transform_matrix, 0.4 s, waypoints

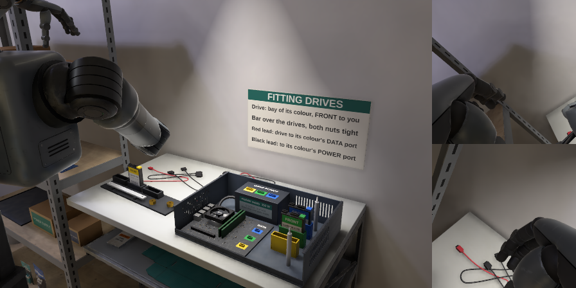R 632 70 249, 7 1 -100, 96 -27 6, 38, tips 17 20 123, 26 74 124, 6 74 125, -15 74 121. L 485 187 591, 26 0 -97, -95 20 -26, 96, tips 17 13 122, 29 -106 123, 6 -107 125, -18 -107 121. Base. Camera -485 -655 636, 89 30 -34, 31 -95 -3
right matrix: 0.268 0.961 0.068 0.632 0.963 -0.270 0.014 0.070 0.032 0.062 -0.998 0.249; gripper: 0.038; thumb: 0.017 0.020 0.123; index: 0.026 0.074 0.124; middle: 0.006 0.074 0.125; ring: -0.015 0.074 0.121
left matrix: -0.192 -0.946 0.260 0.485 -0.980 0.199 0.000 0.187 -0.052 -0.255 -0.966 0.591; gripper: 0.096; thumb: 0.017 0.013 0.122; index: 0.029 -0.106 0.123; middle: 0.006 -0.107 0.125; ring: -0.018 -0.107 0.121
base: 0.000 0.000 0.000

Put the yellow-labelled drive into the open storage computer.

right matrix: 0.285 0.959 0.006 0.621 0.959 -0.285 -0.007 0.061 -0.005 0.008 -1.000 0.226
left matrix: -0.190 -0.948 0.257 0.485 -0.981 0.196 0.001 0.186 -0.051 -0.252 -0.966 0.591
